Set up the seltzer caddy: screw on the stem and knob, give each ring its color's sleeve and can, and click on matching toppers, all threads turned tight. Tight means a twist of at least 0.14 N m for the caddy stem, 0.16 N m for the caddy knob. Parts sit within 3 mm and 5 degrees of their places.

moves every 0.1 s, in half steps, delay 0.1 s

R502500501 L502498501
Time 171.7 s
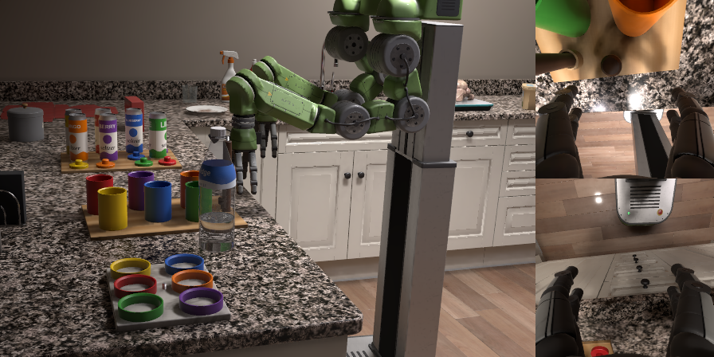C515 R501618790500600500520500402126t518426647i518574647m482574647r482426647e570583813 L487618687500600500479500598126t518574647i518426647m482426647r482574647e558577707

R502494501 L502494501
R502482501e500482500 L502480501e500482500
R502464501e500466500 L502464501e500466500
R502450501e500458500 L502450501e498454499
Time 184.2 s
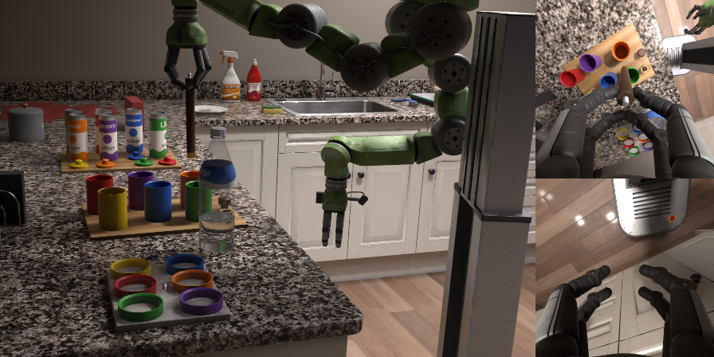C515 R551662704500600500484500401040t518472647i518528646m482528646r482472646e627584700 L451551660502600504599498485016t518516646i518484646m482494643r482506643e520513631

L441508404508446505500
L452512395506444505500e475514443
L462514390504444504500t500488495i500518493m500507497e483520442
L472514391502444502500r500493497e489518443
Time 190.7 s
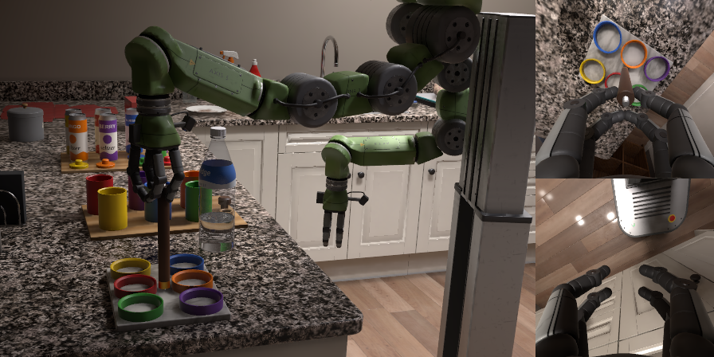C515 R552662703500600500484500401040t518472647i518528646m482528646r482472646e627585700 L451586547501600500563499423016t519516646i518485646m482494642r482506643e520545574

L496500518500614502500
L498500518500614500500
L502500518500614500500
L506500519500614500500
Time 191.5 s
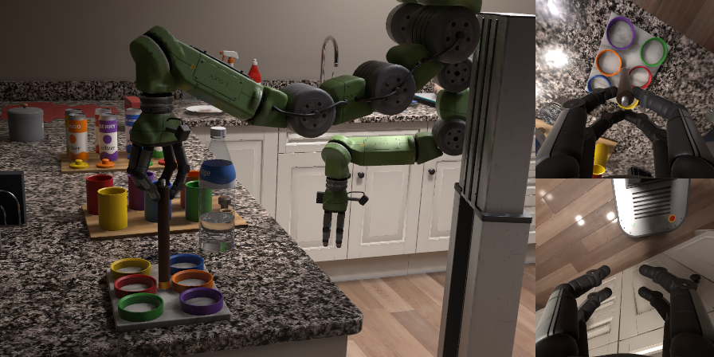C515 R552662703500600500484500401040t518472647i518528646m482528646r482472646e627585700 L452586553500600499418500442016t519516646i518484646m482494642r482506643e520550578

Re500504500 L520500506502612500500e520494506
Re500506500 L518500504500598500500e516496503
L514500501500576500500e510502503
L508500501500544500500e506502501
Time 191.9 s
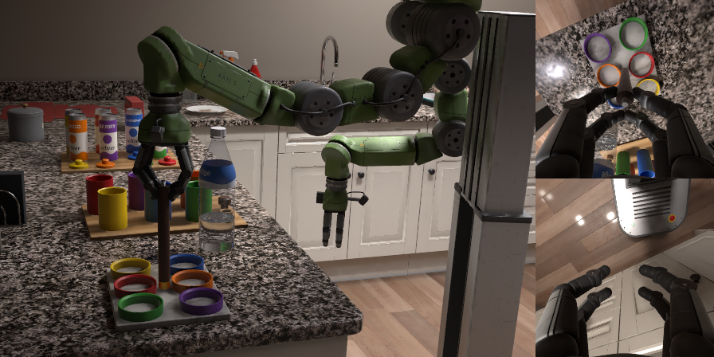C515 R551662703500600500484500401040t518472647i518528646m482528646r482472646e627585700 L455586554500600500401500513016t518516646i518484646m482494642r482506643e523549579

hold
hold
L502500502500500500500
Lt500490496i500517493m500508496r500492496
L502498502500498500500t500496499i500506498m500503499r500497499
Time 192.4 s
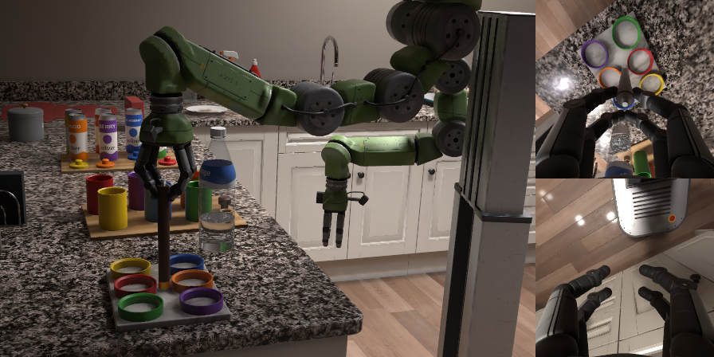C515 R551662703500600500484500401040t518472647i518528646m482528646r482472646e627585700 L456586554500600500403500526016t518516646i518484646m482494642r482506643e524549579

L502496502502494500500t500501500i500499500m500499500r500501500
L500496504502486500500t500501500i500499500m500499500r500501500
Re500502500 L498496502500472500500t500502500i500499500m500498500r500502500e500484502
L492496501498438500500t500502500i500498500m500498500r500502500
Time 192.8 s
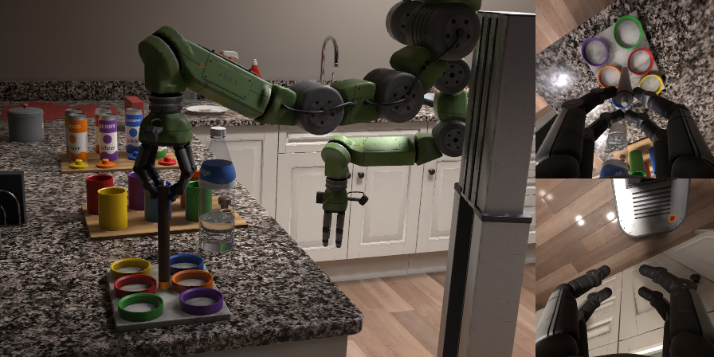C515 R551662703500600500484500401040t518472647i518528646m482528646r482472646e627585700 L455586554500600500402500518020t518518646i518482646m482492643r482507643e524549579

Re498504500 L488498501500406500500t500505500i500495500m500492501r500508501e496466502
L486498499500390502500t500506500i500494500m500488502r500513502
L486498495500386502500t500504500i500496500m500488503r500513503
L487496491498384500500m500491502r500509502
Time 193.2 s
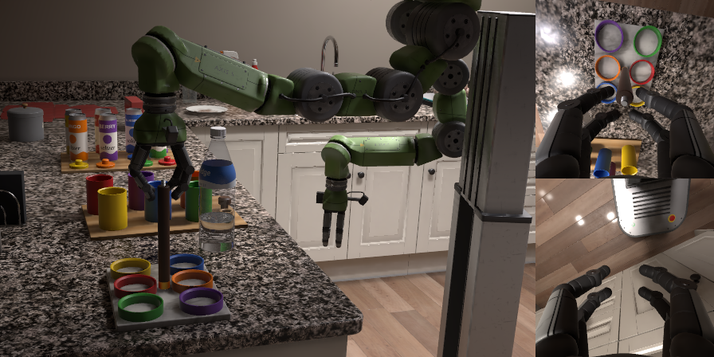C515 R551662703500600500484500401040t518472647i518528646m482528646r482472646e628586700 L452586554500600500412500453031t518523646i518477646m482483644r482517645e523543579

L491496487498384500500r500505501
L495498486500386502500m500497501
L497498486500386502500e497482492
Re498504500 L501496484500386500500e497482492
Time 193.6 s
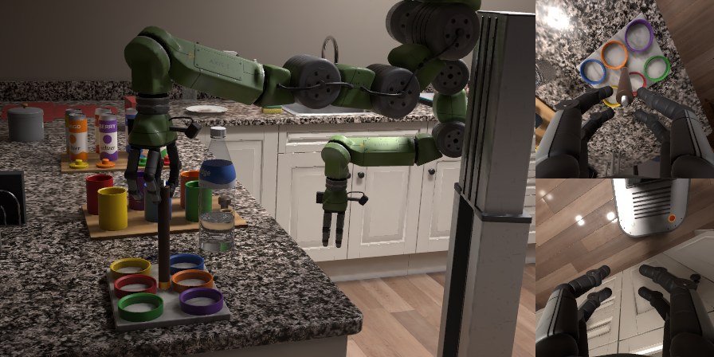C515 R551662703500600500484500401040t518472647i518528646m482528646r482472646e628586700 L450586550500600500476500403032t518524646i518476647m482477646r482523646e522536578

Re498506500 L505498484500386500500m500499500r500501500e499484492
L507498485500386500500e503492492
L511498487500384500500e505496492
L515498489498384500500e507504495
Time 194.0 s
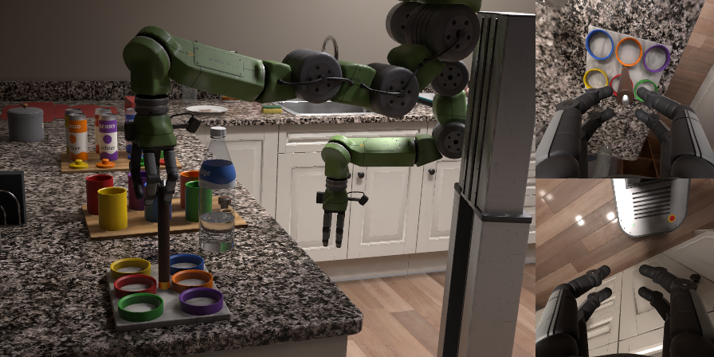C515 R551662703500600500484500401040t518472647i518528646m482528646r482472646e628587700 L451586547500600500556500417032t518524646i518476647m482476647r482524646e522533576

L517498492498386500500e510506497
Re498502500 L519500494500386500500e512506497
Re498504500 L520498498500384502500e514504499
L520498502500386500500e514508503
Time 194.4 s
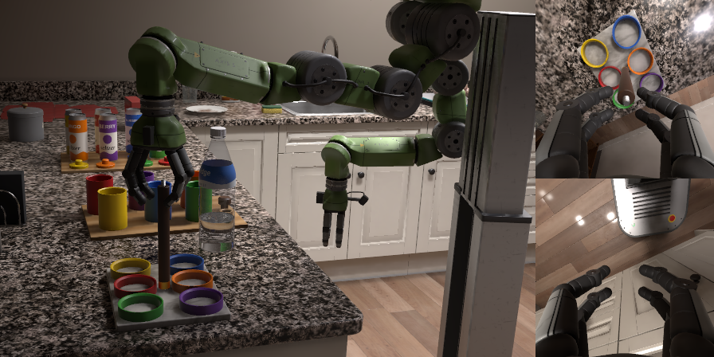C515 R551662703500600500484500401040t518472647i518528646m482528646r482472646e628586700 L454586545500600500599500486032t518524646i518476647m482475647r482524646e524534575

L520498506500386500500e514506505
L519498510500386500500e514506505
L517498512500384500500e513508507
Re498502500 L515500515500384500500e511506509
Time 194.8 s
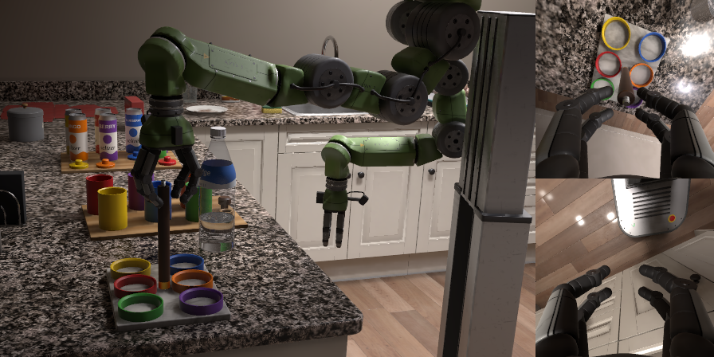C515 R552662703500600500484500401040t518472647i518528646m482528646r482472646e628586700 L458586546500600500570500571032t518524646i518476647m482475647r482524646e528536576

L510498517500384500500e509504509
L508498519500386500500e505506511
Re498504500 L504498518500388500500e503502510
L501498516500402500500e499500508
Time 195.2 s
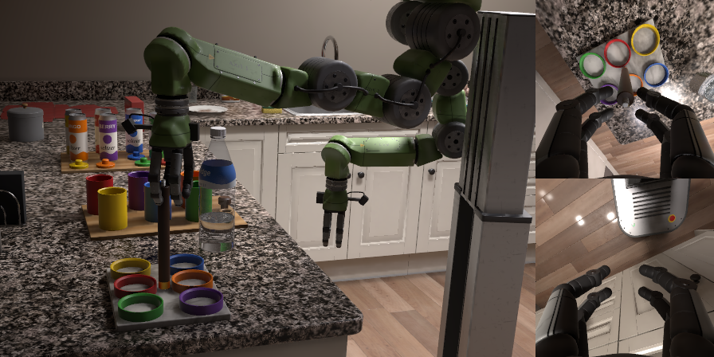C515 R552662703500600500484500401040t518472647i518528646m482528646r482472646e628586700 L459586549500600500505500600032t518524646i518476647m482475647r482524646e529537578

L501498514500422500500e497500506
L501498508500454500500e498500504
L502498504500482500500
hold
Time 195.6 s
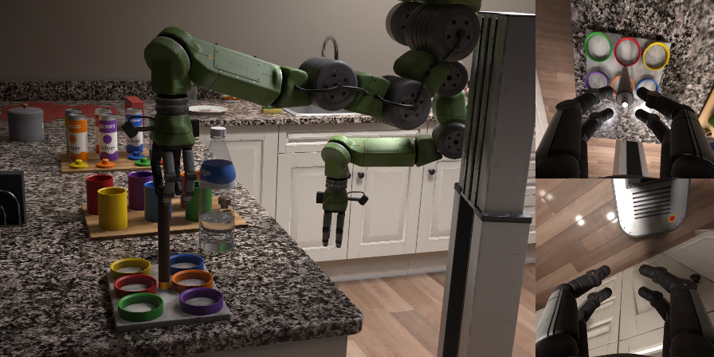C515 R551662703500600500484500401040t518472647i518528646m482528646r482472646e628587700 L459586551500600500458500591032t518524646i518476647m482475647r482524646e529537579

hold
L502500500500504500500t500498500i500503500m500503500r500498500
L502500500500506500500t500493500i500508500m500508500r500493500
L504498500500506500500t500498500i500504499m500504499r500497500
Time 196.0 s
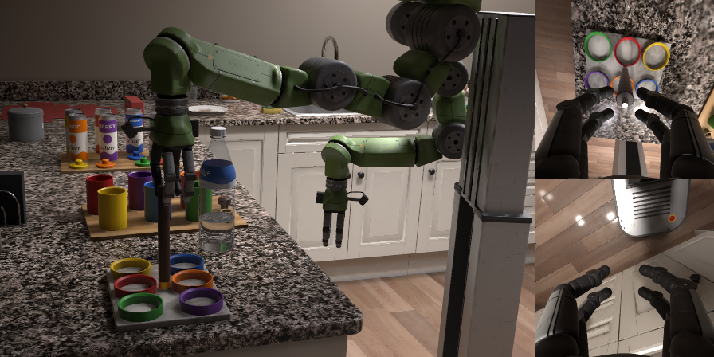C515 R551662703500600500484500401040t518472647i518528646m482528646r482472646e628587700 L459587551500600500460500592030t518523646i518477647m482477647r482523646e529537579

L504496500500510500500t500488496i500518493m500518493r500482494
L504498498500528500500t500497500i500503500m500503500r500497500
L505498494500550500500t500502501i500497502m500501502r500498502
L503498490500580500500t500497499i500506498m500501500r500498500
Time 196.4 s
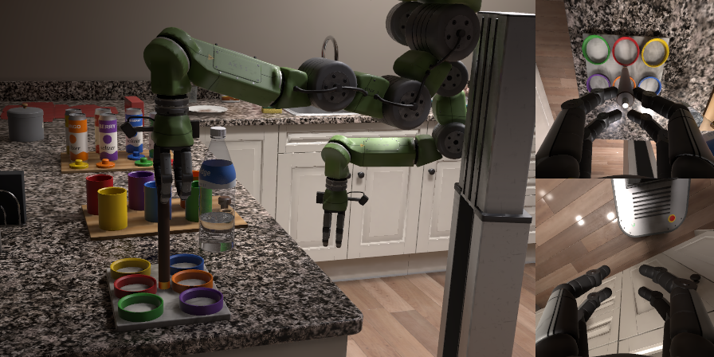C515 R551662703500600500484500401040t518472647i518528646m482528646r482472646e628587700 L459586551500600500474500597019t518518646i518483646m482487644r482513645e529537579

L501498486500604500500t500484493i500524489m500520490r500479490
Re496500500 L498498484500616500500t500473486i500538478m500535479r500465478e489524489
L496498484500620502500t500473486i500538477r500470481
L493496487500622502500t500474487i500536479m500525484r500474484
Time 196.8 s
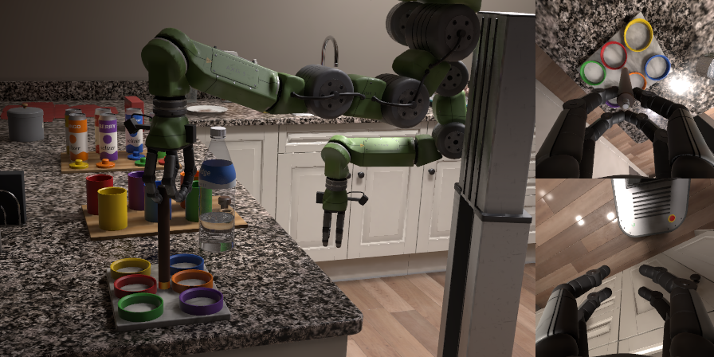C515 R551662703500600500484500401040t518472647i518528646m482528646r482472646e628587700 L458587547500600500547500588015t518516645i518485645m482495641r482505642e528541577

L491496489500622500500t500475488i500534481m500524486r500476486
L487496493500622500500t500476489i500533482m500522487r500477487
Re498498500 L484498495500622500500t500477489i500532483m500521488r500479487e479510492
Re498496500 L484498499500622500500t500478490i500530484m500520489r500480488e478512494
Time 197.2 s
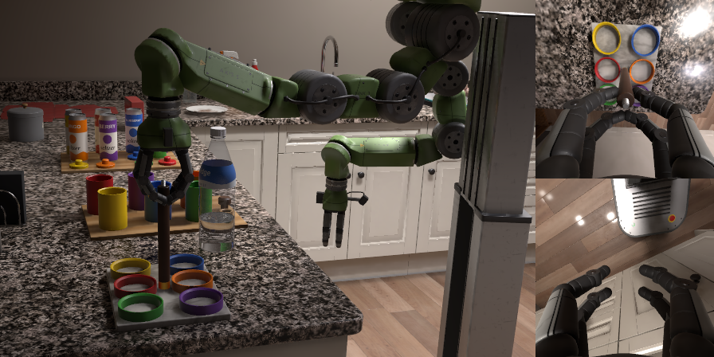C515 R552662703500600500484500401040t518472647i518528646m482528646r482472646e628586700 L455587545500600500600500509015t518516645i518485645m482495642r482505642e523544574

L484498502500622500500t500479491i500528486m500518490r500481490
L485498507500620500500t500480491r500482490
L487498509500620502500t500481491i500526487m500517491r500483491
L489498513500622502500t500482492i500526488m500516492r500484492
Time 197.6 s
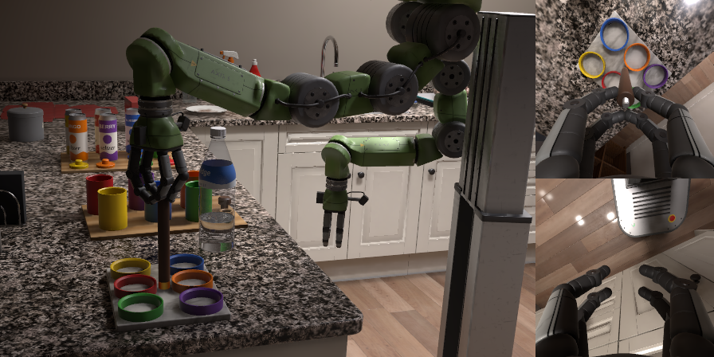C515 R552662703500600500484500401040t518472647i518528646m482528646r482472646e628586700 L452587546501600500578500437015t519516646i518485645m482495642r482505642e521545574

L493498515500620500500i500525488m500515492r500485492
L494498518500620500500t499483493m500514493
L498498518500622500500i501524489r500486493
L502498518500622500500t499484493i501523489m500513493r500487493
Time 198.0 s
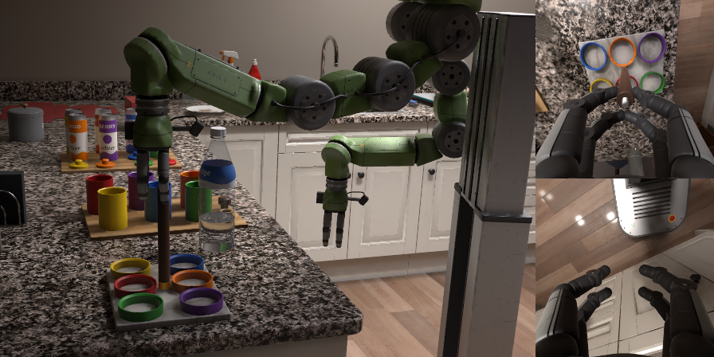C515 R552662703500600500484500401040t518472647i518528646m482528646r482472646e628586700 L450587549500600500502500400015t519516646i518484646m482495642r482505643e519546576

L506498519500622500500t499485494i501523490m500512494
L510498517500622500500t500486494i501522490r500488494
Re500502500 L513498515500622500500i501522490m500511494r500489494e511506509
Re500504500 L515498511500620500500i501521491m500511495e517494508
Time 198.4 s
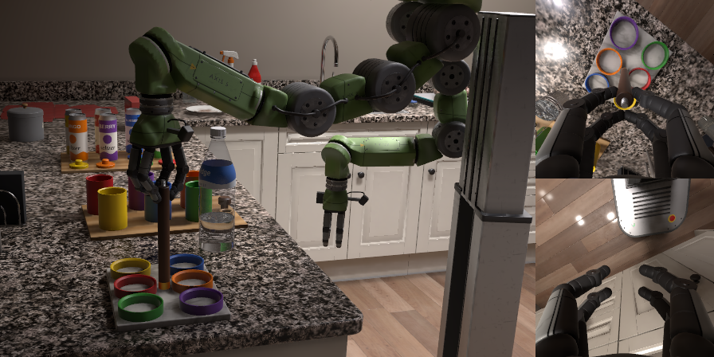C515 R552662703500600500484500401040t518472647i518528646m482528646r482472646e628586700 L452587553500600500424500435016t519515646i518484646m482495642r482505643e520550577

Re500504500 L517498510500618500500t500487495i501521491m500510495r500490495e519490508
Re500504500 L518498506500606500500i501521491e518490506
Re500504500 L516498503502586500500i501521491e514494503
L510498503500550500500e504500500
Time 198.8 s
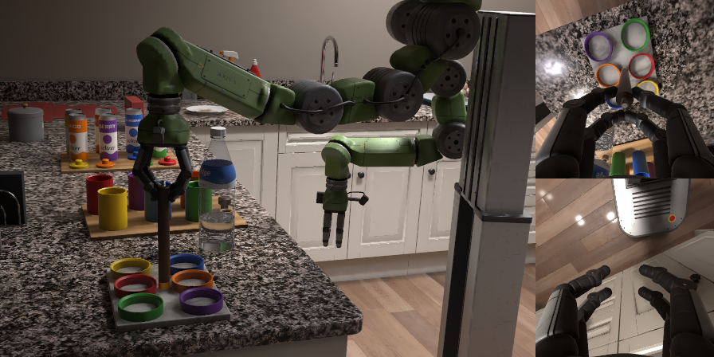C515 R551662703500600500484500401040t518472647i518528646m482528646r482472646e628587700 L455587554500600500401500515016t519516646i518484646m482494642r482506643e524548579

L504500502500518500500t499488495i501520492m500509496r500491496e500502500
Li501519492m500508496
Lt500489495i501519492r500492496
Lt500492497i501514495m500506497r500494497
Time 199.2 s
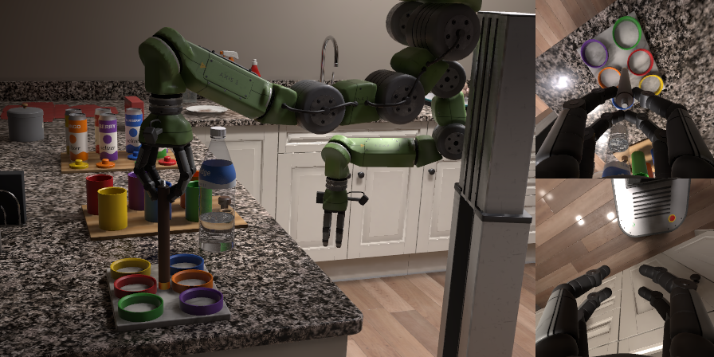C515 R552662703500600500484500401040t518472647i518528646m482528646r482472646e628587700 L456587554500600500403500523016t518516646i518484646m482494643r482506643e524548579

L502498504500498500500t500497499i500505499m500502499r500498499
L502496504500494500500t500501500i500499500m500499500r500501500
L500498504500486500500t500501500i500499500m500499500r500501500
L498498504500472500500t500502500i500499500m500498500r500502500
L494498501500438500500t500502500i500499500m500498500r500502500
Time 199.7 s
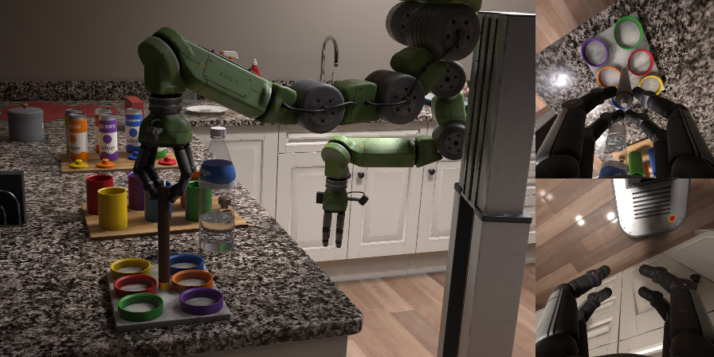C515 R551662703500600500484500401040t518472647i518528646m482528646r482472646e628587700 L455587554500600500402500518020t518517646i518481647m482493643r482507643e524548579

L488496501500406500500t500506500i500495500m500492501r500508501
L486496497500388500500i500493499m500488502r500513502
L487498493500384502500i500495500m500488503r500512503
L489498489498384502500t500502500i500498500m500491502r500509502
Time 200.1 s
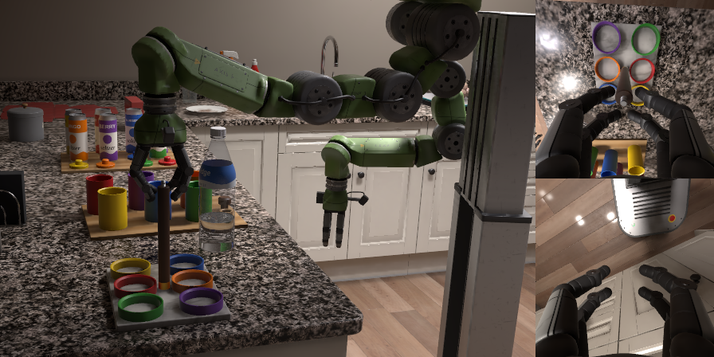C515 R551662703500600500484500401040t518472647i518528646m482528646r482472646e628587700 L452587553500600500413501450031t518523646i518476646m482484644r482517645e522542578

L493498487498386500500
L495496486500386500500m500497501
L499498486500386502500r500502500
L501496484500384502500e499484492
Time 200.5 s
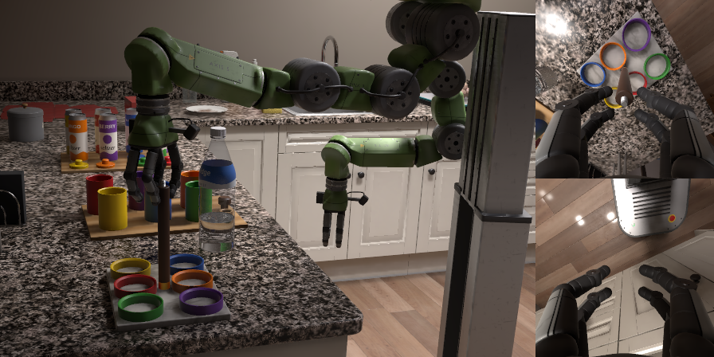C515 R551662703500600500484500401040t518472647i518528646m482528646r482472646e628587700 L450587550500600500479500402033t518524646i518475646m482477646r482523646e522536577

Re500502500 L505498484500386500500m500499500e501482492
L509498485500386500500e501488492
L513498487500384500500e503496494
L515498489500384500500e507504495
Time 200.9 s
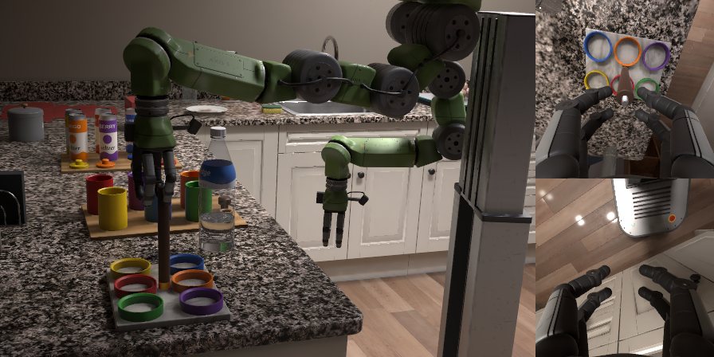C515 R551662703500600500484500401040t518472647i518528646m482528646r482472646e628588700 L451587547500600500550500413033t518524646i518475646m482476647r482524646e522533576

L517496492498384500500e506504497
L520498496500384500500e510508499
Re498500500 L520498500500386500500e514504501
L520498504500384500500e512506503
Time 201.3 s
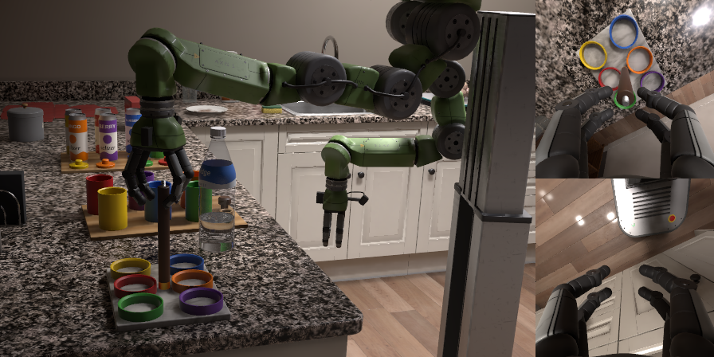C515 R551662703500600500484500401040t518472647i518528646m482528646r482472646e628587700 L454586545500600500598500479033t518524646i518475646m482476646r482524646e524535575

Re498504500 L519498508500384500500e514506505
L517498510500384500500e511506507
L517498512500386500500e509508509
Re498502500 L513498515500384500500e511502509
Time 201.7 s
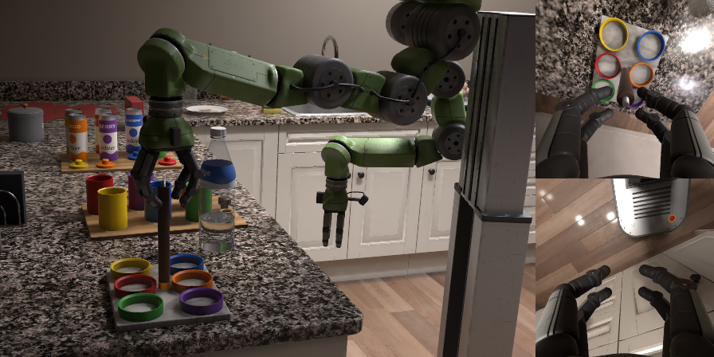C515 R551662703500600500484500401040t518472647i518528646m482528646r482472646e628588700 L457587546500600500581500559033t518524646i518475646m482476646r482524646e527536576

L510498519500384500500e507502511
L506498519500384500500e505504511
L504498518500388500500e501504510
L501498516500402500500e499502508
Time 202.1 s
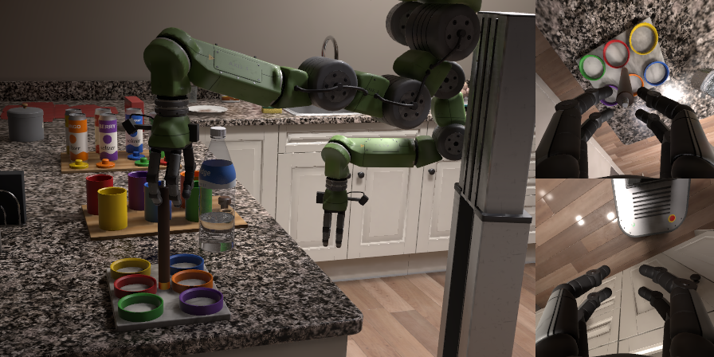C515 R551662703500600500484500401040t518472647i518528646m482528646r482472646e628588700 L459587549500600500510500600033t518524646i518475646m482476646r482524646e529537578

L499498514500420500500e495498506
L501500508500454500500e496498504
Le498498502
L504498502500498500500
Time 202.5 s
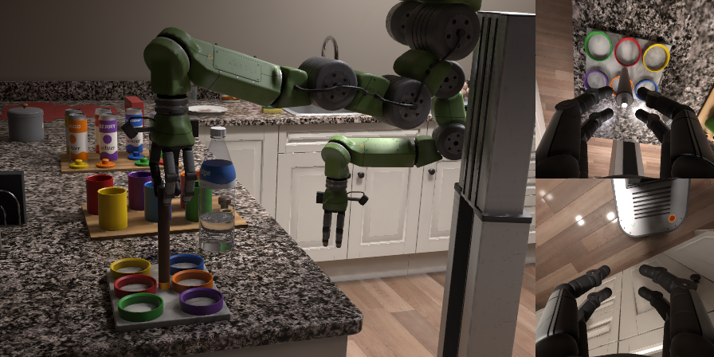C515 R551662703500600500484500401040t518472647i518528646m482528646r482472646e628587700 L458587551500600500454500589033t518524646i518475646m482476646r482524646e529537579

hold
L502498502
Lt500498500i500502500m500503500r500498500
L502498500500502500500t500492500i500508500m500508500r500492500
L502498500500504500500t500498499i500504499m500504499r500497499
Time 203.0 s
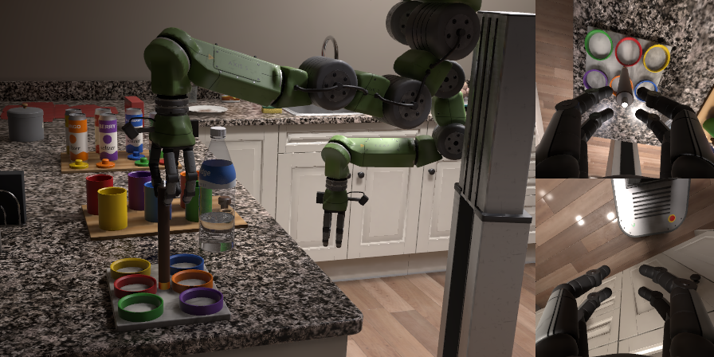C515 R551662703500600500484500401040t518472647i518528646m482528646r482472646e628587700 L458587552500600500454500589031t518523646i518476646m482477646r482523646e529537579

L504498500500506500500t500488496i500518494m500518494r500482494
L504498500500512500500t500497500i500503500m500503500r500497500
L504498498500528500500t500502502i500497502m500501502r500499502
L505498494500548500500t500499500i500504499m500500501r500500501
